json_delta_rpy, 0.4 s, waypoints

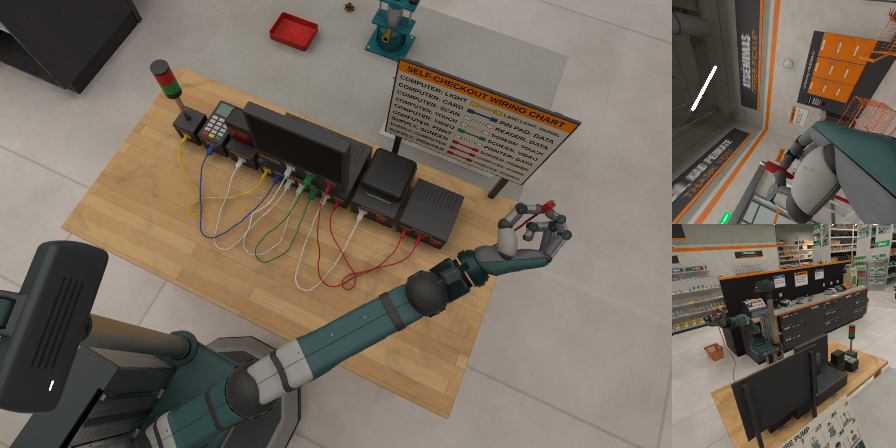R 513 667 1495, -7 86 50, 99 10 -3, 1, tips 19 35 107, 19 56 108, 7 45 62. Base. Camera 339 296 2088, -16 31 -94, 89 46 0

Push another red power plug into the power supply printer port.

{"arm": {"position": {"x": 10.3, "y": -45.0, "z": -57.6}, "rotation": {"roll": 0.7, "pitch": 0.3, "yaw": -2.3}, "grip": 0.00, "thumb": {"thumb_x": 1.0, "thumb_y": 10.5, "thumb_z": -5.5}, "index": {"index_x": 2.5, "index_y": -10.5, "index_z": -7.5}, "middle": {"middle_x": 0.0, "middle_y": -0.8, "middle_z": -0.1}}}
